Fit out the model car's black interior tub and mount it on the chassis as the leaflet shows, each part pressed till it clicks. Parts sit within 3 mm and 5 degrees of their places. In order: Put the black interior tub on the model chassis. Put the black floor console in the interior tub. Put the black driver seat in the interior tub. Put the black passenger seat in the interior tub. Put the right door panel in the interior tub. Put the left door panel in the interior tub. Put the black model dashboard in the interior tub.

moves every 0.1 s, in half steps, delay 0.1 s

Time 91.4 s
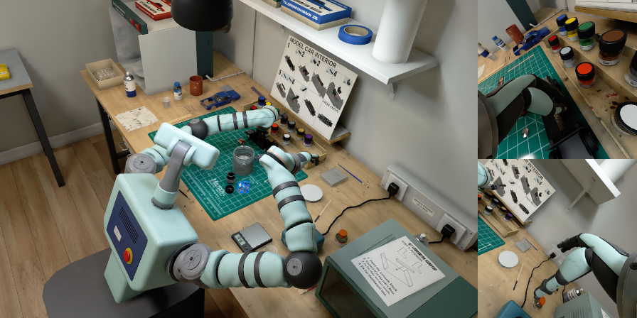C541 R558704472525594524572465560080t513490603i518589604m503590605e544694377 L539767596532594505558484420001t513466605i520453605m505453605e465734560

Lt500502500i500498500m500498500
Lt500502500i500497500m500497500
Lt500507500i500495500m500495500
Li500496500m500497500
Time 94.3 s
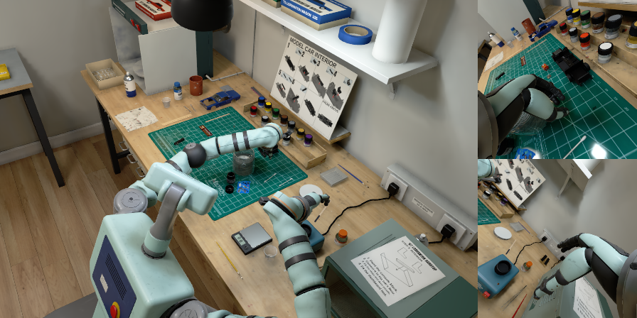C541 R559704426525594524572466560080t513490603i518589604m503590605e546694335 L539759550532594505558484420014t513474605i520448605m505447605e467729516

B467447501
B470451501
B473457500
B477463500
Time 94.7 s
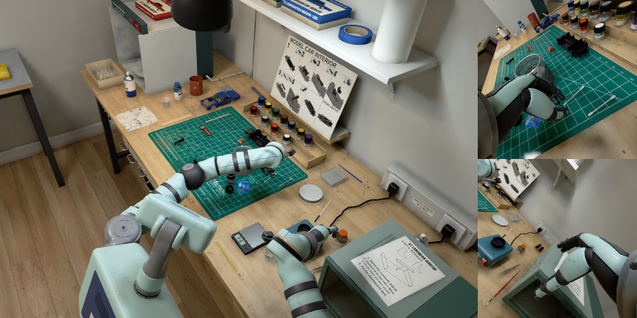C541 R560704399525594524572466560080t513490603i518589604m503590605e547694308 L540758523532594505558485420014t513474605i520448605m505447605e467729489

B482470500
B487479500
B492488500
hold
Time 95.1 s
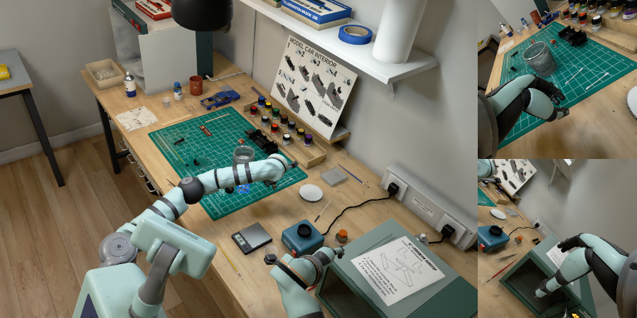C541 R561704385525594524572466560080t513490603i518589604m503590605e547694292 L540758509532595505558485420014t513474605i520448605m505447605e468729473

hold
hold
hold
hold
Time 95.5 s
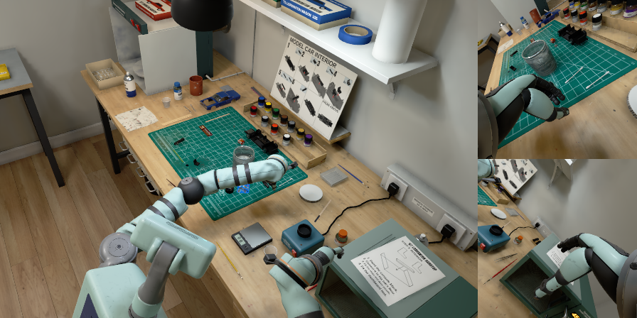C541 R560704386525594524572466561080t513490603i518589604m503590605e547694291 L540759510532595505558484420014t513474605i520448605m505447605e468729472

hold
hold
hold
L491484513504498501500t500501499i500499500
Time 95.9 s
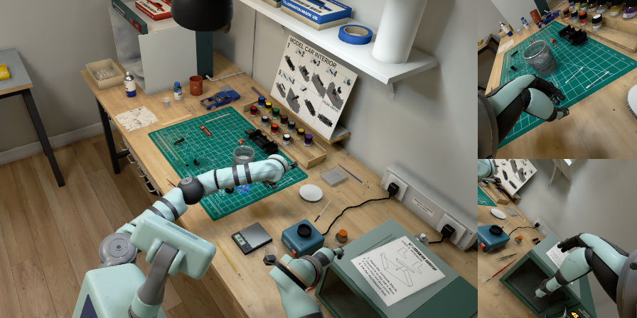C541 R560704385525594524572466560080t513490603i518589604m503590605e547694291 L540759509532595505558484420014t513474605i520448605m505447605e468729472

L484466530508494500500
L475450549513490501500t500501500
L466440564517486501500
L462436569519484501500
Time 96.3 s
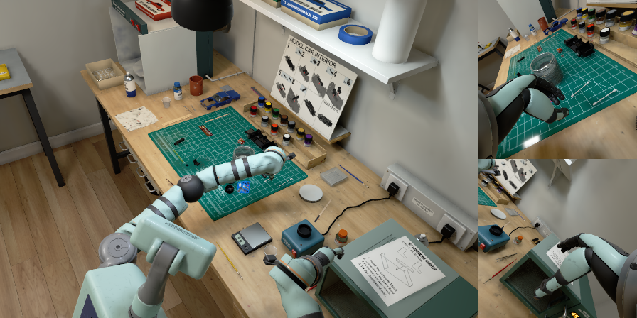C541 R560704385525594524572466560080t513490603i518589604m503590605e547694291 L537751518531594513563490423015t513475604i520447605m505447605e468726471

L456436573519484501500
L446442572518484499500
L435450569516484499500
L420468561511482501500
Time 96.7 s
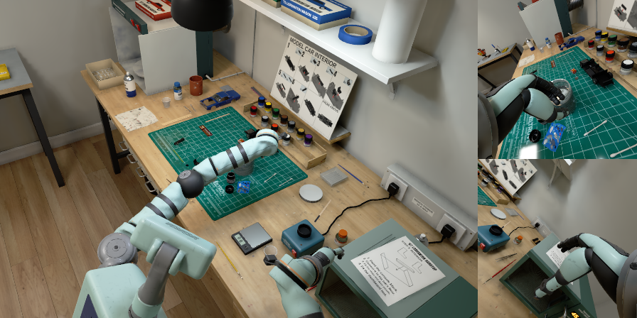C541 R560704385525594524572466560080t513490603i518589604m503590605e547694291 L527738535528591529572500430016t513475605i520447605m505447605e468720470

L406486550504482501500
L401496545501482502500
L398500544501482502500e442504531
L399508533498484499500
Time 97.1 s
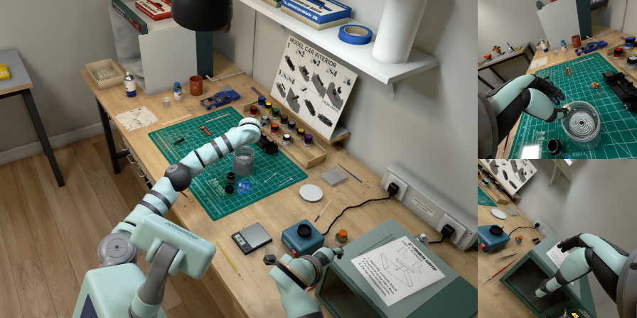C541 R560704385525594524572466561080t513490603i518589604m503590605e547694291 L507736548523591535580502441016t513475605i520447605m505447605e458719477

L396518524495486497500
L399532512491486496500
L402544501489488497500
L407552494486490496500
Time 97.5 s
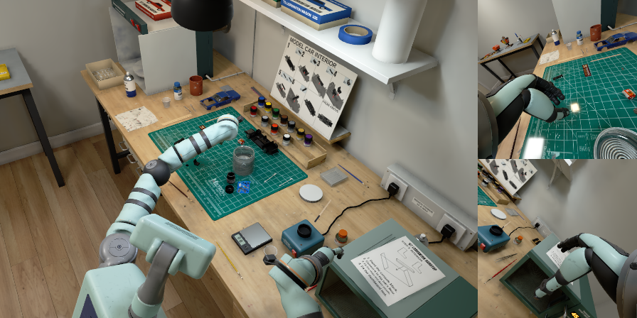C541 R560704385525594524572466561080t513490603i518589604m503590605e547694291 L485742553521592533586498450016t513475605i520447605m505447605e439722484

L409554489486492494500
L411556486486492494500
L419554486484492494500
L440540488486494496500
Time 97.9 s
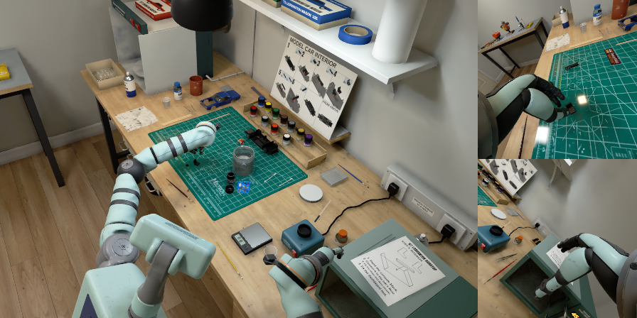C541 R560704385525594524572466561080t513490603i518589604m503590605e547694291 L465755550523594526589490456016t513475605i520447605m505447605e417724486

L462524492
L479512493496498499500
L488504495
hold
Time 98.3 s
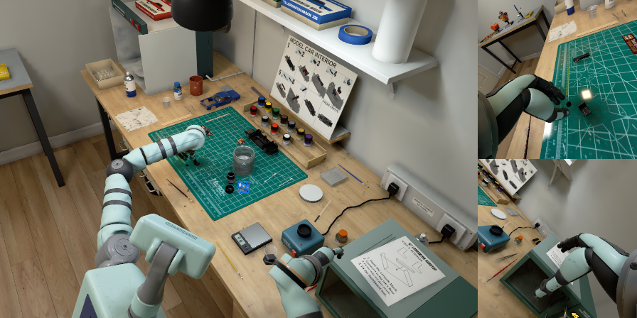C541 R560704385525594524572466561080t513490603i518589604m503590605e547694291 L458761549524595521590486459016t513475605i520447605m505447605e408723485

hold
hold
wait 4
L503496497
hold
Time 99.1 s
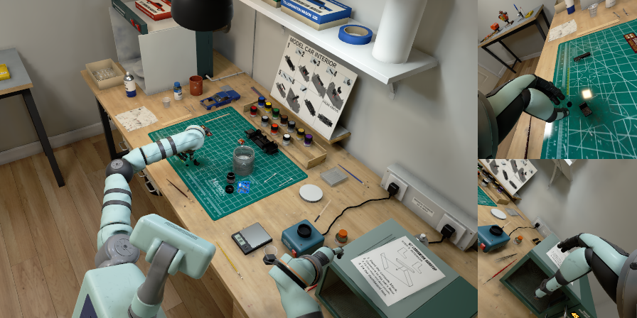C541 R560704385525594524572466561080t513490603i518589604m503590605e547694291 L458761549524595521590486459016t513475605i520447605m505447605e408723485

hold
hold
R497492497 L499490496
R494478493e501492504 L497476497e506486498
R494462493501500498500e499476502 L496460495501500498500e505470496
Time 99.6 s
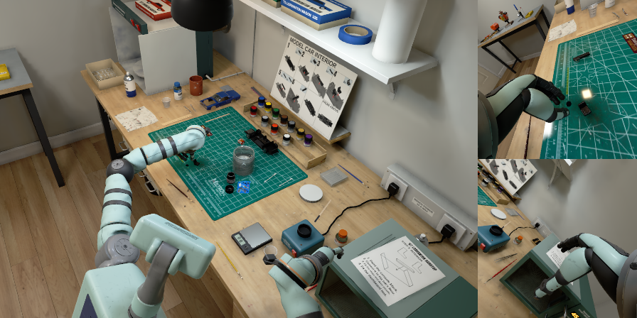C541 R560704385525594524572466561080t513490603i518589604m503590605e547694291 L458761549524595521590486459016t513475605i520447605m505447605e409723485

R494448493e496462501 L496446495e507462494
R492442494e492456502 L494440495e511458495
R497454497e494462502 L499452496e513466496
R502464499e496466501 L503462497e513472496
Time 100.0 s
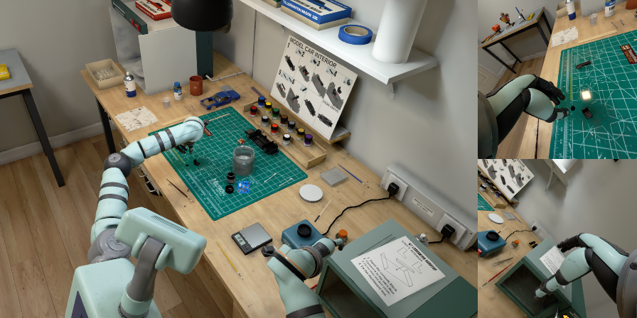C541 R558693384526593525571464560080t513490603i518589604m503590605e545686290 L457750549526594522590485459016t513475605i520447605m505447605e408714484

R502460499e494462500 L502460499e513466494
R501460498e493462498 L499460498e512466492
R499462496e494464500 L499458496e512466492
R499466496e494468502 L499464496e512470492
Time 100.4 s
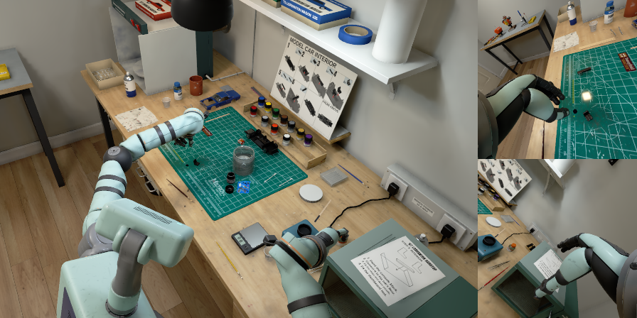C541 R559684385526594524572465560080t513490603i518589604m503590605e543678290 L458741549525594521590485459016t513475605i520447605m505447605e410706482

R501468498e496472501 L499468498e515474494
R504468499e497472503 L501468498e516474491
R502466501e497468503 L501464498e518472491
R502472499501500502500e497468503 L499470496501500502500e520472490
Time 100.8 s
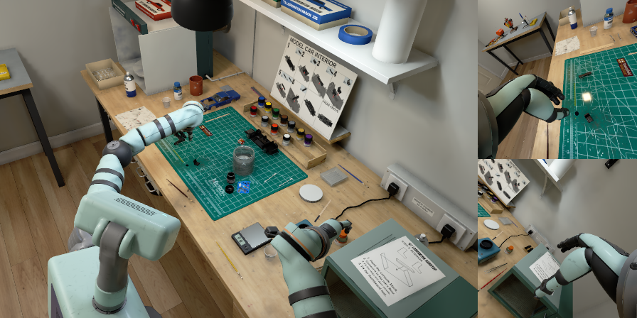C541 R559677385526594524571465560080t513490603i518589604m503590605e542670290 L458734549525594521590485459016t513475605i520447605m505447605e412699480

R504486499e499482502 L499486496e521484492
R502498499e504498505 L501498498e516502497
R502502499
L502496499500500500500
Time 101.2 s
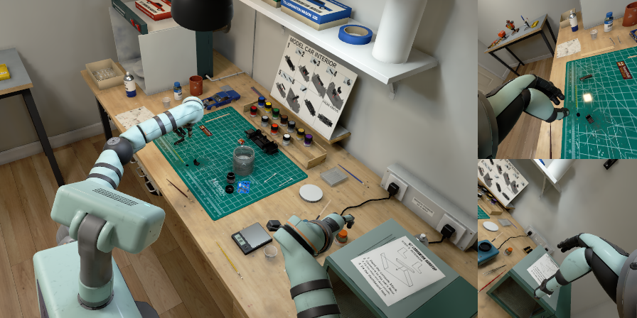C541 R560674385525594524572465560080t513490603i518589604m503590605e541666290 L458731549525595521590486459016t513475605i520447605m505447605e414695479

R499494498500500500500
hold
B501501500
B506507500
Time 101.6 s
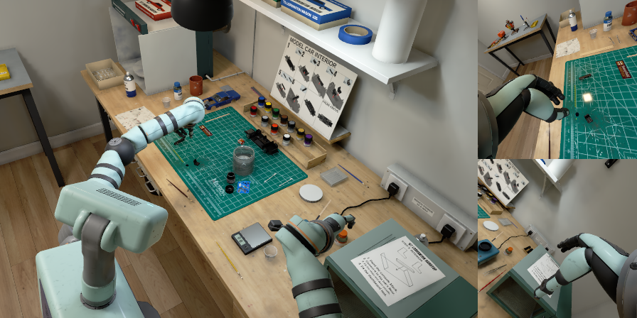C541 R560675386525594524572466561080t513490603i518589604m503590605e541666290 L458731549524595521590486459016t513475605i520447605m505447605e414696479

R499496498 B513516500
B521525500
B528533500
B533540499
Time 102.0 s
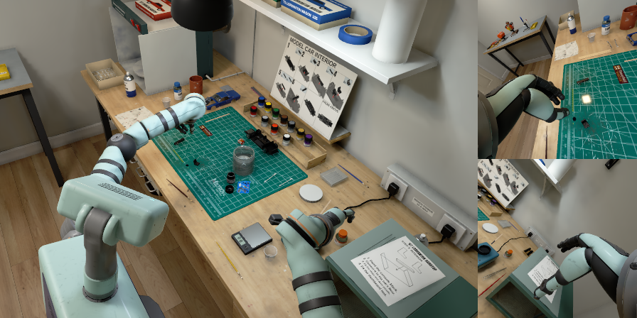C541 R561674392525594525572465560080t513490603i518589604m503590605e542666299 L459730556525595522590486459016t513475605i520447605m505447605e416696487

B537545499
B540547500
B541548500
B540548500
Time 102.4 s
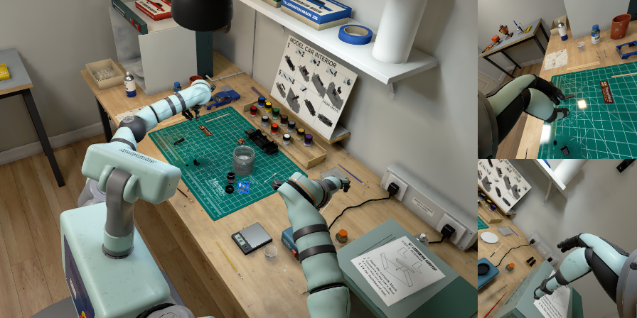C541 R564674418525594524572466560080t513490603i518589604m503590605e545666323 L462731582525595521590486458016t513475605i520447605m505447605e418696512

B538546500
B535541500
B529534499
B523527500
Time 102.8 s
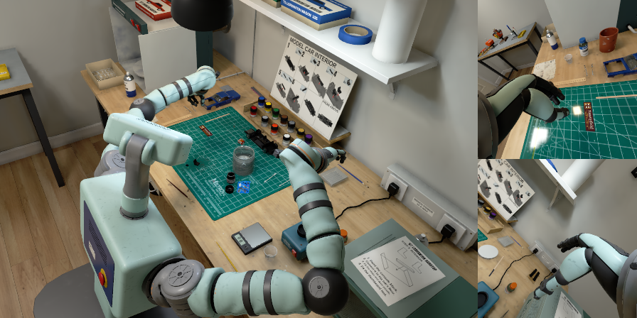C541 R567675445525594524572466561080t513490603i518589604m503590605e548666348 L465732609525595521590486459016t513475605i520447605m505447605e421696538

B516519500
B508510500
hold
L497492490
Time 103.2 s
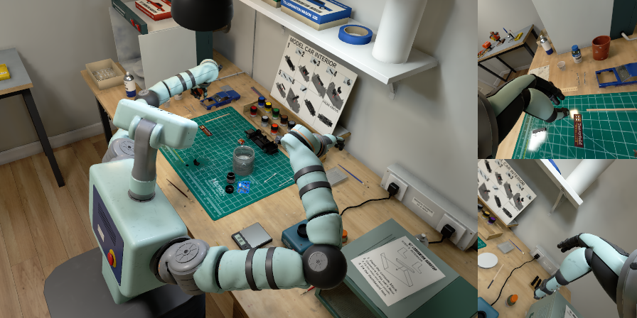C541 R568675456525594524572466560080t513490603i518589604m503590605e549666359 L467732620525595521590486459016t513475605i520447605m505447605e422696549

hold
hold
hold
hold
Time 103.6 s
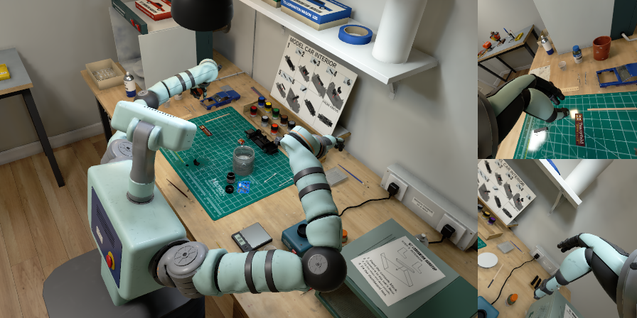C541 R568674455525594524572466560080t513490603i518589604m503590605e549666360 L467731619525595521590486458016t513475605i520447605m505447605e423696549

hold
hold
hold
hold
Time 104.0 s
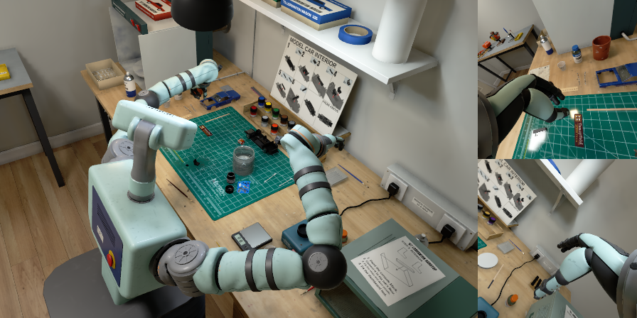C541 R568674455525594524572466560080t513490603i518589604m503590605e549666360 L467731619525595521590486458016t513475605i520447605m505447605e422696549

L500494494502506501500
L501490489506514505500
L499486484509522508500
L498484480511530509500
